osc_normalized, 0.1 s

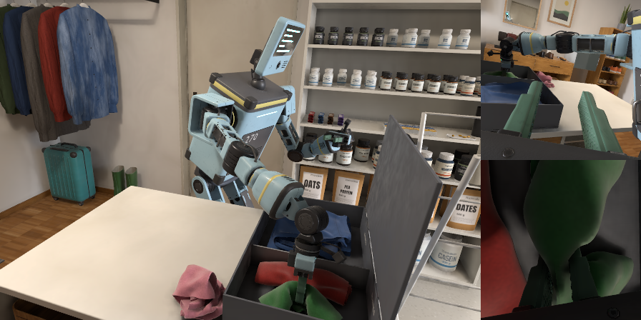R 637 -560 842, 8 -27 -96, 32 -90 28, 17. L 388 196 1064, -4 -99 15, -100 4 0, 40. Base. Camera 887 -1198 1467, -55 76 -35, 80 60 4

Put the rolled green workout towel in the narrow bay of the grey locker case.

[-0.006, 0.020, -0.014, 0.020, 0.012, 0.000, 0.75, 0.000, 0.000, 0.000, 0.000, 0.000, 0.000, 0.28, 0.000, 0.000, 0.000]
